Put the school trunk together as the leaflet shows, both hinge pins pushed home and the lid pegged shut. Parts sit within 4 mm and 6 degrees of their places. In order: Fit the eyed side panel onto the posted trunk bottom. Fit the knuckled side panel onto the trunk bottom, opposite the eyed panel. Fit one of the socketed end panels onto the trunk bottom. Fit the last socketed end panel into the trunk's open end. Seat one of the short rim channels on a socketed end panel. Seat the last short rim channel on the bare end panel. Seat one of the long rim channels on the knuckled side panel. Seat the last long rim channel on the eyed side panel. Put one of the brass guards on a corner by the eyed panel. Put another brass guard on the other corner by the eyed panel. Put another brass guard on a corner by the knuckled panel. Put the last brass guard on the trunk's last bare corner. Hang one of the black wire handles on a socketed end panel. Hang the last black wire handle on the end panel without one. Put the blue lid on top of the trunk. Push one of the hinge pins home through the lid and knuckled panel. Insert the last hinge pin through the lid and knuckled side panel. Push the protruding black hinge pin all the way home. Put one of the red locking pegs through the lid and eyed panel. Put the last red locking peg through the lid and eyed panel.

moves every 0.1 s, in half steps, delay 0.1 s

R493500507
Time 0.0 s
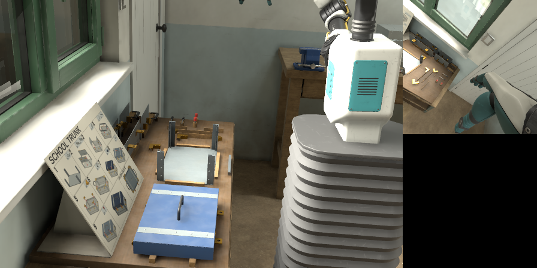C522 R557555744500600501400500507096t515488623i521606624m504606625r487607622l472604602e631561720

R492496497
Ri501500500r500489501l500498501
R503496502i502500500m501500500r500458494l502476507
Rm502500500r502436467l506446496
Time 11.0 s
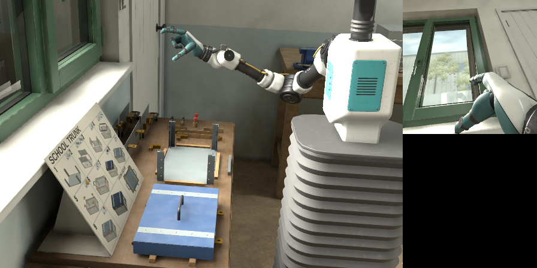C522 R470595689418520447456419538096t515488623i524605624m506606625r490540567l479539559e592636698

R465564462519484469500
R475560465519484469500
R481560470521482470500
R485558474522482472500
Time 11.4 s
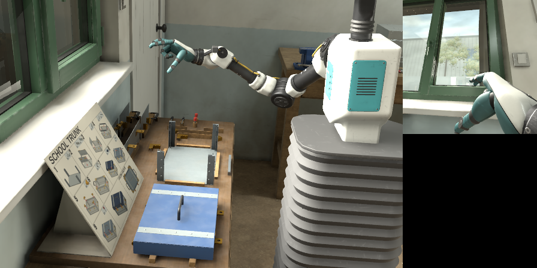C522 R465605681428539443439425525096t515488623i524605624m506606625r490540567l479539559e586638694

R493560477521482473500
R499556483520484475500
R501538491515488483500
R498518499507494493500
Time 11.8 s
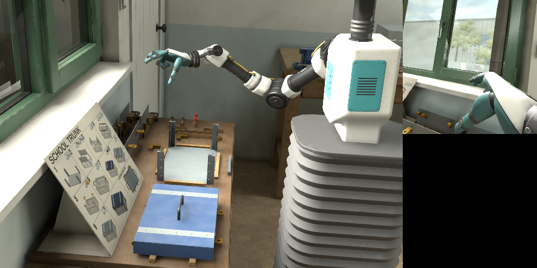C522 R464616676443559442425434508096t515488623i524605624m506606625r490540567l479539559e581637691

hold
hold
R486522484502500489500t500505501i500493501m500494500
R474542463504502479500t500512501i500485501m500488500
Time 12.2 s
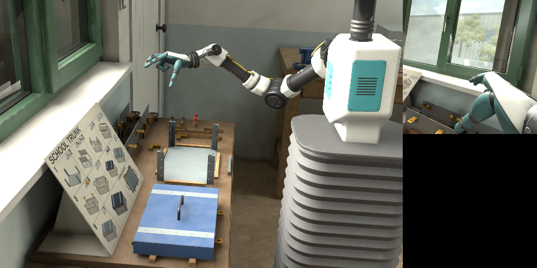C522 R464619675446562443423437504096t515488623i524605624m506606625r490540567l479539559e580637691

R462562441506502468500t500512501i500486501m500488500
R460568432508504465500t500513500i500489500m500488500
R458570427509504463500t500512500i500489500m500488500
R459572425512506462500t500513500i500489500m500488500
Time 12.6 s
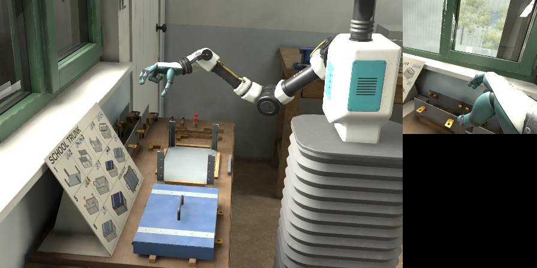C522 R458630664459574446411454503072t515503624i524588626m506591625r490540567l479539559e571640678

R461570426514506462500t500513500i500489500m500488500
R463570427514506462500t500511500i500488500m500488500
R464566428515506465500t500510500i500488500m500488500
R467566428517506466500t500509500i500494500m500489500
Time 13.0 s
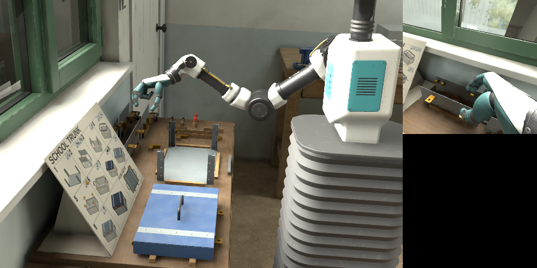C522 R452643650478586454403477504042t515518624i524573626m506576625r490540567l479539559e559639659

R472558435516504470500t500508500i500495500m500495500
R477550446514504473500t500503500m500496500
R482538461512502481500i500498500m500499500
R486528473508502486500t500506499i499495499m500495499r500500498
